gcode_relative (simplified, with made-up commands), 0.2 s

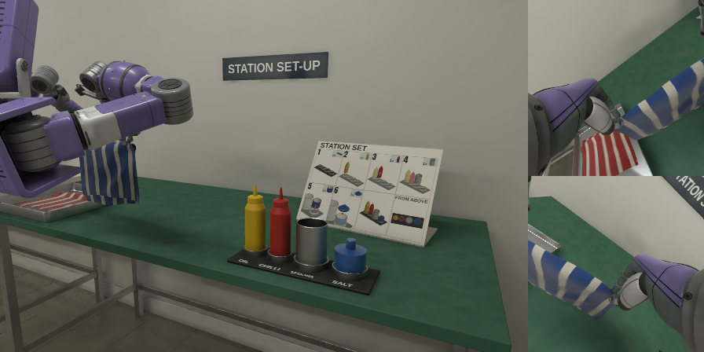R 457 -32 275, 0 0 -100, 100 0 0, 0, tips 15 39 123, 17 54 124, 7 45 63, -10 43 56. L 457 183 274, 0 0 -100, -100 1 0, 0, tips 16 -39 123, 17 -54 124, 7 -45 63, -11 -43 56. Base. Camera -381 -972 402, 87 46 -19, 47 -88 0

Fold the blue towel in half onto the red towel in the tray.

T1 G91 G1 X-13.4 Y44.6 Z-1.0
T2 G91 G1 X-13.3 Y44.9 Z-1.0
